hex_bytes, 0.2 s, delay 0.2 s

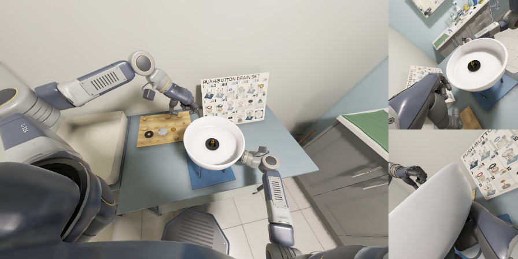R 80 523 286, -97 14 -21, -21 0 98, 15, tips 15 26 125, 15 67 125, 7 46 63, -10 43 56, -22 42 51. L -42 387 381, 0 100 0, -100 0 -6, 28, tips 16 -17 107, 16 -75 107, 6 -44 74, -10 -40 66, -21 -39 60. Base. Head 13 52. Camera 662, 0 79 62, 100 0 0

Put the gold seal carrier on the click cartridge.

800800800800800800FEE8008008008008008008008008008008008008008008006B98689B27FB80A573BA780980F80E8017C58148008008008008008007FE800812800800800800800
